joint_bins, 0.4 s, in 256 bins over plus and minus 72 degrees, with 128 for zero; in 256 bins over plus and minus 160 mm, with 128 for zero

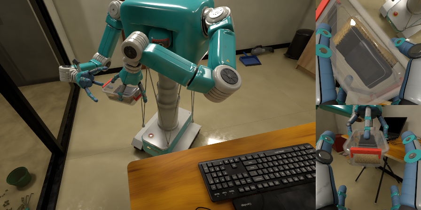R joints 26 20 -8 95 109 -78 67, 438 -83 140, -8 100 1, 70 6 -71, 126, tips 0 -72 123, 72 0 123, 0 72 123, -72 0 123. L joints 67 37 -44 109 -96 95 -97, 421 67 151, -3 -34 -94, -99 -8 6, 86, tips 0 50 122, 78 0 121, 0 -50 122, -78 0 121. Torso joints 345. Camera 804 476 565, -60 -43 -67, -54 84 -4

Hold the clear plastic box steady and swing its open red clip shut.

125 115 121 127 124 138 125 201 128 138 128 116 128 128 128 116 128 140 128 128 128 128 128 128 128 128 128 145 128 128 128 128 128 128 128 128 128 128 128 128 128
